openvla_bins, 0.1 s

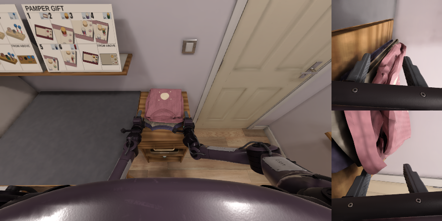R 141 42 836, 1 -61 79, 0 -79 -61, 57. L -179 36 841, 1 -61 80, 0 -80 -61, 56. Base. Head 0 54. Camera 768, 0 -58 -81

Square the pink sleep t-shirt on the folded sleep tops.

126 128 128 128 128 128 131 130 128 128 128 128 128 131 128 128 128 128 128
